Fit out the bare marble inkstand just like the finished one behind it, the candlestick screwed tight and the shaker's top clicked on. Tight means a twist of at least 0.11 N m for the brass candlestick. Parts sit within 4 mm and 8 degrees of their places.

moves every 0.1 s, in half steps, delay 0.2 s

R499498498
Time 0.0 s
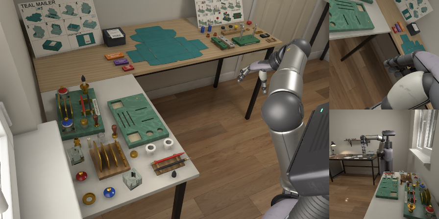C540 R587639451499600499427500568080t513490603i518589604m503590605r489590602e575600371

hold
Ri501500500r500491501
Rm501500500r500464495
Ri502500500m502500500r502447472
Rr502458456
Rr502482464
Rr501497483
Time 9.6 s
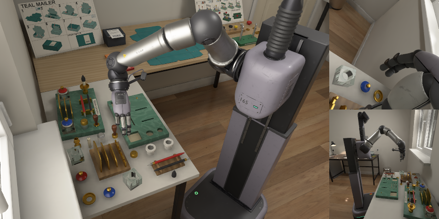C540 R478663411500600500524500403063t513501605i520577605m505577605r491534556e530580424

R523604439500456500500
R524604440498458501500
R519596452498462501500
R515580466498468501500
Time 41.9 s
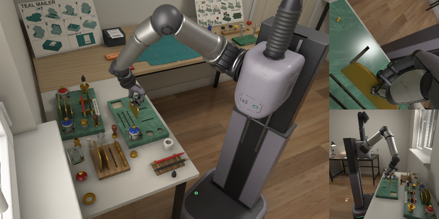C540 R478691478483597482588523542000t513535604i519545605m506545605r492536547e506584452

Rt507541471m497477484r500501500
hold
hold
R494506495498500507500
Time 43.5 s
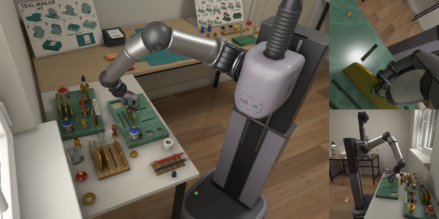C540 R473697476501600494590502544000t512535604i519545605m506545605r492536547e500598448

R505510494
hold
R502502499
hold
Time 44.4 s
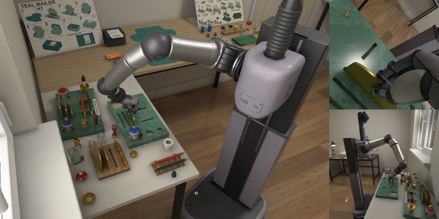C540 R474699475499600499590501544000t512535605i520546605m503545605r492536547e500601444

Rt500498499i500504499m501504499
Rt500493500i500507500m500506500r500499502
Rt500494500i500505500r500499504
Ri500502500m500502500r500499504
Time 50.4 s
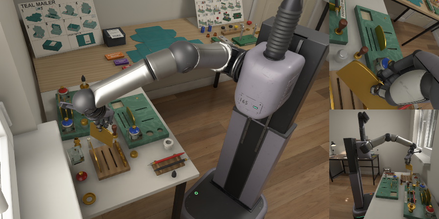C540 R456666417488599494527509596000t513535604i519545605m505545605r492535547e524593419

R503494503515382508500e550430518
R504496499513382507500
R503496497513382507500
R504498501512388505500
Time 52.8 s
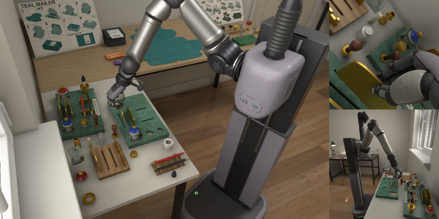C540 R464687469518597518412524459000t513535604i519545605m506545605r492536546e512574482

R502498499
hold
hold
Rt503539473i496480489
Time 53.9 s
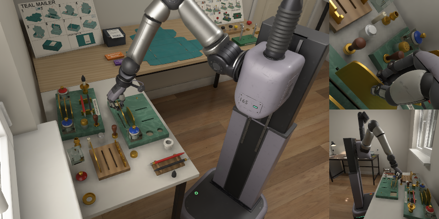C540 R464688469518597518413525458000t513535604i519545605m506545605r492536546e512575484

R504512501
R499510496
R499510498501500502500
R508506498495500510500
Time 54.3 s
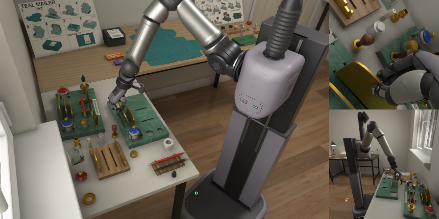C540 R466690470521595521415529455000t513535604i519545605m506545605r492536546e511578486

R518502499491500518500
R527498498487500527500
R530498501483500534500
R526498511481500535500
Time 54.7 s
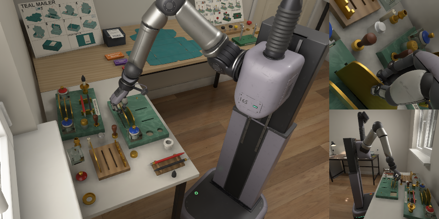C540 R468692469513598517413519454000t512535604i519545605m506545605r492536546e510576465

R514504519479500521500
R503508518479500506500
R499510511485500498500
R500510506
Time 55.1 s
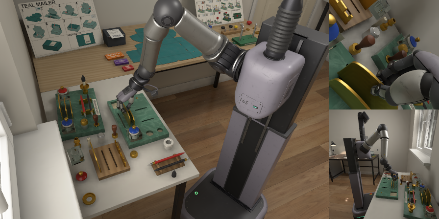C540 R470693471498600505411500453000t512535604i519545605m506545605r492536546e507580461

R502504499497500499500
hold
hold
Rt503537476i496481490
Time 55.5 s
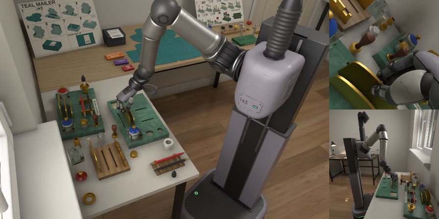C540 R470694472499600501411500454000t512535604i519545605m506545605r492536546e506581465

R501500497t500520491i498490496m499489494
Rt500499500i500501500m500500501
Rt500499500i500502500m500502500
Rt500498500i500503500m499503500
Rt500498499i500504500m500504499
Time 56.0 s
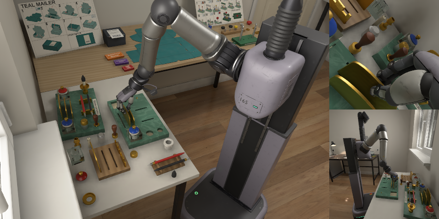C540 R470694472499600501411500454001t513533605i519546605m507545606r492536546e506581465

Rt500494500i500506500m499506500r500499502
Ri500504500m499504500r500498505
Rr500498506
Rr500499505
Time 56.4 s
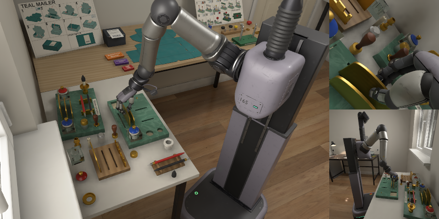C540 R470694472499600501411500454010t512529604i519551605m506551605r492536548e506581465

Ri501500500r500500504
R502496499r500500503
hold
R502478499
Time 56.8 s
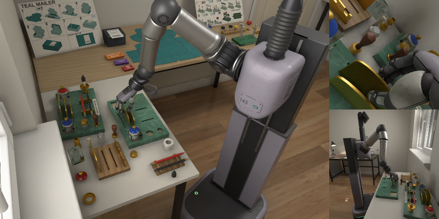C540 R470694472499600501411500454013t512526605i520552605m505552605r492534555e506581465

R502450499
R502420499
R502398499t500499500i500501500m500501500
R503400501m500502500e574432496
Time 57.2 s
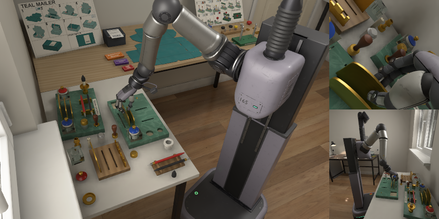C540 R469689472499600501411500454013t512526605i520552605m505552605r492534555e511575465

R503416501e561452479
R500446500e538474474
R499474498
hold
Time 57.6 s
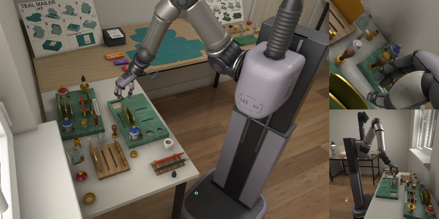C540 R470673472499600501411500454015t512525605i520553605m506554605r492534555e522565462

R502498499
hold
hold
B501502495
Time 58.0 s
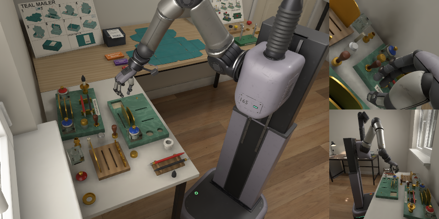C540 R470671472499600501411500454016t512525605i520553605m506554605r492534555e523565462

B504505483
B508510466
B511514451
B514517440
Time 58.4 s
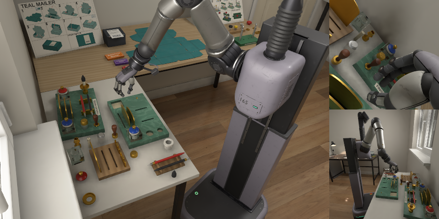C540 R471671475499600501410500457016t512525605i520553605m506554605r492534555e524565463

B516519434
B516519433
B515518437
B513516445
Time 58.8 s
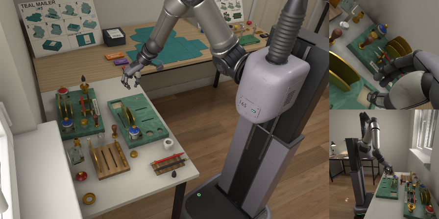C540 R478671489499600501403500474016t512525605i520553605m506554605r492534555e528565468

B510513456
B506508472
B502503488
hold
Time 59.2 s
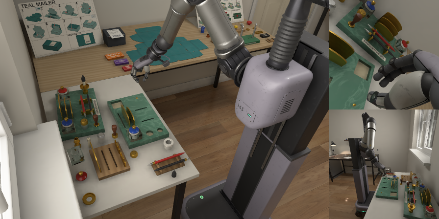C540 R485671500500600501401500489016t512525605i520553605m506554605r492534555e531565471

hold
hold
hold
R489486472500496500500e495500462
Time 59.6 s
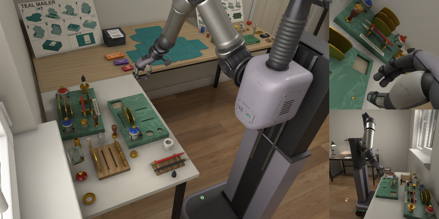C540 R486671501500600501400500490016t512525605i520553605m506554605r492534555e531565471

R479480444500492500500e497498436
R466486410500488500500e498502425
R458500390500488500500
R453510381500488500500
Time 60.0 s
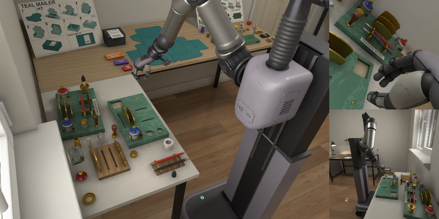C540 R483669495500600501401500487016t512525605i520553605m506554605r492534555e531565463

R450514379500488500500
R452516377498488501500
R452514377498486501500
R452514377498486501500
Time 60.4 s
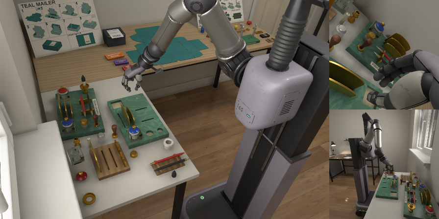C540 R474671474500600502402500480016t512525605i520553605m506554605r492534555e529567451

R452514379498486501500
R452514379498488501500
R452514379500488500500e486526462
R452514377500488500500e482528470
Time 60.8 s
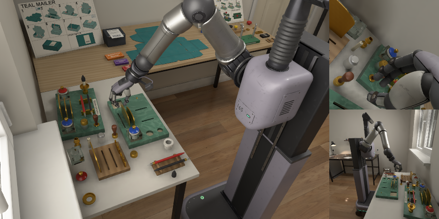C540 R465673453500600501404500472016t512525605i520553605m506554605r492534555e528571443

R452512377498488501500e476530482
R452514379498486501500e467530502
R454514384498488501500e460536512
R460524404498488501500e467544489
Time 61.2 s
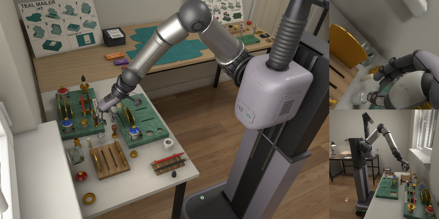C540 R455677428500600501407501463016t512525605i520553605m506554605r492534555e523576440

R469530428499490503500e479550460
R485524457e493536458
Re497520476
R499500496
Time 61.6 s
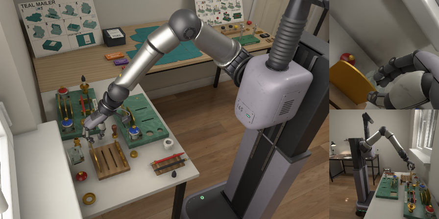C540 R449681415500600500409500458016t512525605i520553605m506554605r492534555e519584436

hold
hold
hold
hold
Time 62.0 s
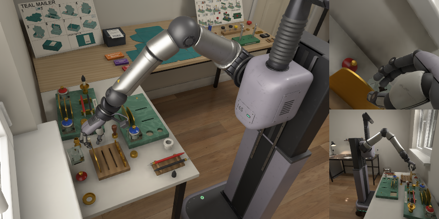C540 R448682413500600500409500458016t512525605i520553605m506554605r492534555e519585435

hold
R503498501
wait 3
R498518494
R493536492t500505500i500497500m500496500
R493546492t500506500i500496500m500495500
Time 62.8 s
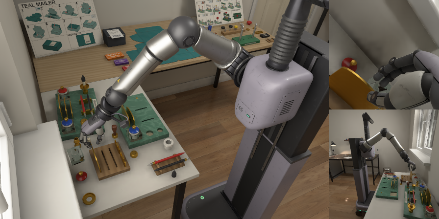C540 R448683413500600500409500458016t512525605i520553605m506554605r492534555e519585435

R496542495i500496500m500495500
R499526498500500500500t500505500i500495500m500495500
R502510499t500505500i500495500m500495500
Rt500505500i500495500m500495500
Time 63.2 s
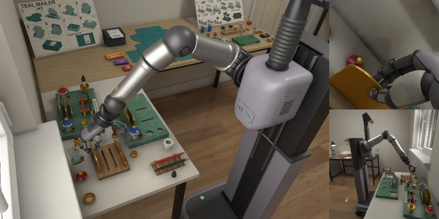C540 R447691412500600500409500457004t512531605i520549605m506548605r492534555e516592432

Rt500501500m499500500
Rt502518493i498493497m499492496r500500499
Rt505533480i496485492m498485490r500500497
Rt508542469i494479488m498479486
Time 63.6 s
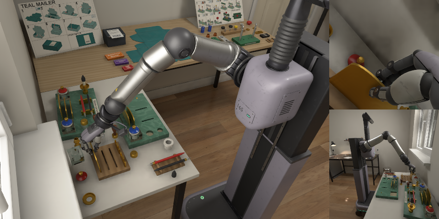C540 R447691412500600500409500458000t512534605i520546605m505546605r492534555e516592432

Rt507540471i496478488
R502490499i496478487m497478485r500500498
R502480499r500500498
R502452499502500499500r500500498e510468518
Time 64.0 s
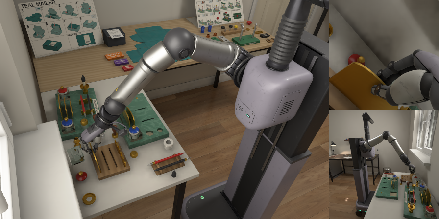C540 R447691412500600500409500457000t512536604i519546605m506546605r492534552e516592432

R503426501501500497500e528456502
R505400517505500494500i495479488r500500498e549452476
R512398538508500491500
R519426576512500490500
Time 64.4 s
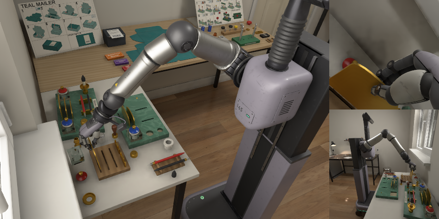C540 R447680413501600501410502457000t512535604i520545605m505546605r492534550e520585432

R524462606512500490500r500501498
R526490626510500491500
R527500630510498491500
R529500629510498491500
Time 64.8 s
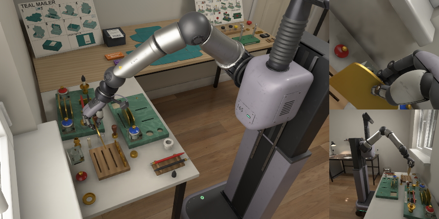C540 R451671430508599507410510458000t512536604i519545605m505546605r492535548e525578434

R531502627510498491500r500501499
R530512625510500491500
R527528615510500491500
R519544582510498491500
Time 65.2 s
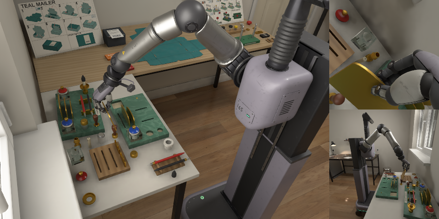C540 R456672453513598513411517457000t512536604i519545605m505546605r492536547e522575445

R512552545508498493500
R505540515
R503522503
R502506499502500499500
